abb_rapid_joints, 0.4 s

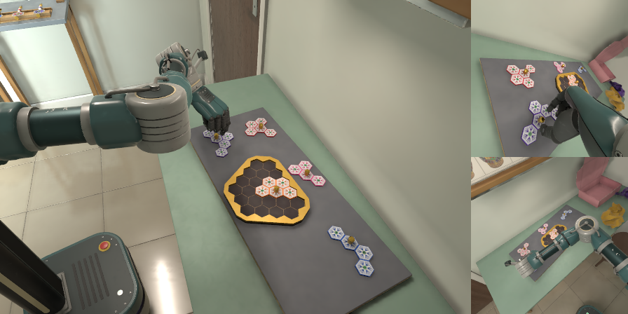R joints 89 25 -102 93 60 -101 128, 580 -95 56, 0 0 -100, 50 -87 0, 16, tips 14 26 125, 15 69 125, 6 44 74, -10 40 66, -22 39 59. Torso joints 607. Camera 281 -701 636, 36 59 -72, 86 -52 0
MoveAbsJ [89.5,25.3,-101.9,93.0,59.8,-101.3,128.3], vmax, fine, tool0;
g_MoveTo 15.7;
Set_thumb [14.5,25.5,124.7];
Set_index [15.0,68.7,125.4];
Set_middle [6.4,43.7,74.2];
Set_ring [-9.6,40.0,66.1];
Set_little [-21.6,38.8,59.2];
Set_torso [606.6];

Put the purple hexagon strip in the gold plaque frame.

MoveAbsJ [87.6,25.2,-102.5,92.5,58.0,-99.6,128.6], vmax, fine, tool0;
g_MoveTo 4.7;
Set_thumb [14.8,34.1,124.7];
Set_index [15.1,61.5,125.5];
Set_middle [6.4,43.8,74.4];
Set_ring [-9.6,40.1,66.3];
Set_little [-21.4,38.7,59.2];
